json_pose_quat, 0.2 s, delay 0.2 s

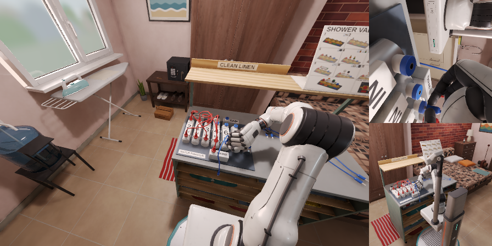R 536 38 948, 17 80 -58, -98 16 -7, 0, tips 24 52 155, 26 79 157, 9 64 89, -14 61 79, -32 60 72. Base. Head 14 43. Camera 21 175 1541, 71 17 -69, 23 -97 0
{"arm": {"position": [0.536, 0.038, 0.948], "rotation": [0.368, -0.587, 0.667, 0.273], "gripper": 0.000, "thumb": [0.024, 0.052, 0.155], "index": [0.026, 0.079, 0.157], "middle": [0.009, 0.064, 0.089], "ring": [-0.014, 0.061, 0.079], "little": [-0.032, 0.060, 0.072]}, "base": [0.000, 0.000, 0.000], "head": [0.236, 0.757]}

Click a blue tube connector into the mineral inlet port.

{"arm": {"position": [0.534, 0.038, 0.939], "rotation": [0.367, -0.588, 0.667, 0.273], "thumb": [0.028, 0.074, 0.143], "index": [0.031, 0.057, 0.144], "little": [-0.031, 0.060, 0.072]}}
